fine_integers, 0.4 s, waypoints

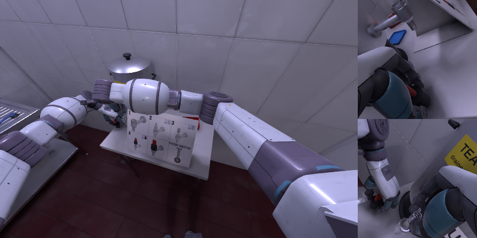R 695 268 225, 3 2 -100, 99 10 3, 8, tips 21 42 153, 34 72 155, 9 68 154. L 773 376 37, 0 1 -100, 6 100 1, 32, tips 21 -31 153, 34 -84 154, 9 -84 154. Base. Camera 140 -10 722, 67 -8 -74, -12 -99 0
69501,26820,22479,20980,23240,519,799,2074,4190,15323,3380,7244,15515,862,6814,15376,77314,37606,3731,-944,-31378,-91,3197,2108,-3131,15300,3358,-8379,15438,892,-8357,15418,0,0,0

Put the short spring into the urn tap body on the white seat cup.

69720,26811,21926,20985,23239,518,0,2290,5379,14968,3244,6493,15274,873,6482,15224,77313,37622,3717,-943,-31375,-91,1700,2281,-5168,14789,3190,-7218,15141,821,-7408,15084,2,3,0
